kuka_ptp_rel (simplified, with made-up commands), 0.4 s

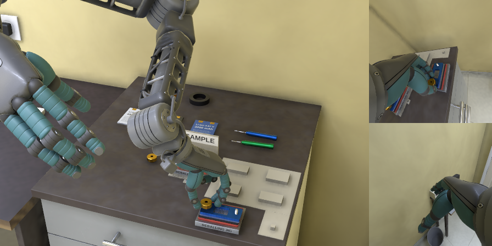R joints 89 41 -74 121 -139 86 -56, 571 -60 1243, 46 52 -72, 81 -58 10, 96, tips 15 -12 123, 21 106 124, 4 106 125, -13 107 122. L joints 56 54 -87 110 30 -93 124, 477 296 847, 1 -1 -100, -50 -86 1, 26, tips 15 -27 125, 24 -68 125, 6 -68 126, -10 -40 66. Torso joints 400. Base. Camera 966 -362 1547, -54 65 -53, 77 64 -1

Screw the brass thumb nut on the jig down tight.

R: PTP_REL {A1 0.01, A2 -0.02, A3 0.01, A4 0.04, A5 0.02, A6 0.05, A7 0.04}
L: PTP_REL {A1 -1.47, A2 -6.66, A3 5.32, A4 -8.72, A5 9.07, A6 -11.72, A7 17.22}
L: GRIP(26.2)
